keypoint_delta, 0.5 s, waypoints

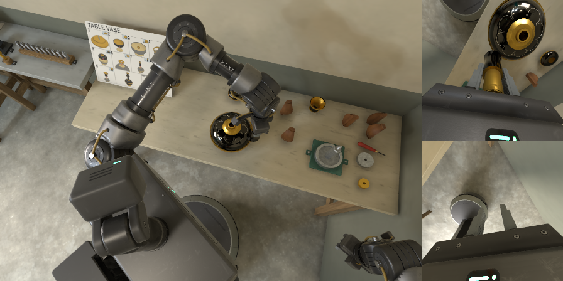R 398 917 -54, 0 100 0, 73 0 -68, 34. L 124 855 369, 1 100 0, -13 0 99, 38. Base. Camera 1098, -5 93 35, 100 5 0

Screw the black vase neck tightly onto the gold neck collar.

R499500500501500500501499500 L424481547492499489505499511 B500500500
